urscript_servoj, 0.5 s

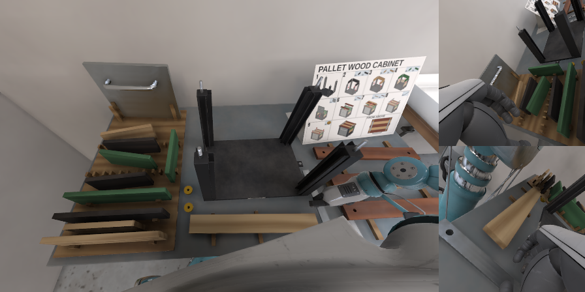R joints 97 111 -133 123 109 -40 -90, 208 -379 13, 0 -3 -100, 22 98 -3, 20, tips 16 23 106, 17 72 107, 6 44 71. L joints 57 99 -28 103 125 -77 -40, 402 437 341, 1 0 -100, -64 77 0, 37, tips 15 -21 124, 24 -73 126, 6 -73 125. Torso joints 240. Base. Head -16 56. Camera 165 -20 555, 54 -15 -82, -27 -96 0
servoj([1.6927, 1.9382, -2.3243, 2.1404, 1.9009, -0.7030, -1.5771]) # right
rq_move(203) # right
set_thumb([0.016, 0.023, 0.106]) # right
set_index([0.017, 0.072, 0.107]) # right
set_middle([0.006, 0.044, 0.071]) # right
servoj([0.9958, 1.7332, -0.4951, 1.8002, 2.1740, -1.3525, -0.7055]) # left
rq_move(156) # left
set_thumb([0.015, -0.021, 0.124]) # left
set_index([0.024, -0.073, 0.126]) # left
set_middle([0.006, -0.073, 0.125]) # left
set_torso([0.240])
set_base([0.000, 0.000, 0.0000])
set_head([-0.2760, 0.9689])

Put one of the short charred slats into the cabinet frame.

servoj([1.6377, 1.9655, -2.2371, 2.1746, 1.9074, -0.7326, -1.5610]) # right
rq_move(202) # right
set_index([0.017, 0.071, 0.108]) # right
set_middle([0.006, 0.044, 0.074]) # right
servoj([0.9999, 1.7324, -0.4940, 1.7998, 2.1737, -1.3563, -0.7027]) # left
rq_move(155) # left
set_thumb([0.016, -0.021, 0.124]) # left
set_index([0.024, -0.073, 0.125]) # left
set_torso([0.239])
set_head([-0.2740, 0.9689])
